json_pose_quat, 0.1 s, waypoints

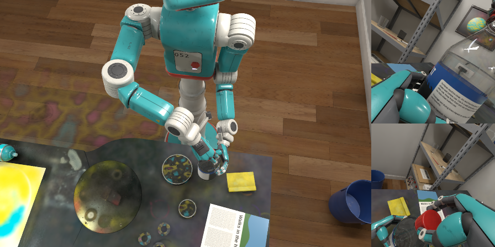R 368 116 246, -21 25 -94, 77 64 0, 26, tips 9 13 82, 15 46 82, 4 50 83, -6 28 37, -14 27 34. L 371 124 100, 73 -68 0, -68 -73 -6, 58, tips 10 10 80, 14 -57 83, 2 -57 83, -8 -58 81, -18 -55 72. Camera 623 103 1022, -39 -9 -91, -16 99 -3
{"right": {"position": [0.368, 0.116, 0.246], "rotation": [0.152, -0.420, -0.892, -0.071], "gripper": 0.026, "thumb": [0.009, 0.013, 0.082], "index": [0.015, 0.046, 0.082], "middle": [0.004, 0.050, 0.083], "ring": [-0.006, 0.028, 0.037], "little": [-0.014, 0.027, 0.034]}, "left": {"position": [0.371, 0.124, 0.100], "rotation": [0.239, 0.651, -0.275, 0.666], "gripper": 0.058, "thumb": [0.010, 0.010, 0.080], "index": [0.014, -0.057, 0.083], "middle": [0.002, -0.057, 0.083], "ring": [-0.008, -0.058, 0.081], "little": [-0.018, -0.055, 0.072]}}

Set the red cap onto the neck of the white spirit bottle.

{"right": {"position": [0.369, 0.116, 0.244], "rotation": [0.138, -0.548, -0.820, -0.095], "gripper": 0.011, "thumb": [0.010, 0.028, 0.078], "index": [0.015, 0.042, 0.081], "middle": [0.004, 0.041, 0.079], "ring": [-0.006, 0.027, 0.037], "little": [-0.014, 0.026, 0.035]}, "left": {"position": [0.372, 0.124, 0.099], "rotation": [0.239, 0.652, -0.275, 0.666], "gripper": 0.043, "thumb": [0.010, -0.027, 0.080], "index": [0.013, -0.034, 0.079], "middle": [0.003, -0.042, 0.080], "ring": [-0.008, -0.051, 0.080], "little": [-0.018, -0.053, 0.073]}}
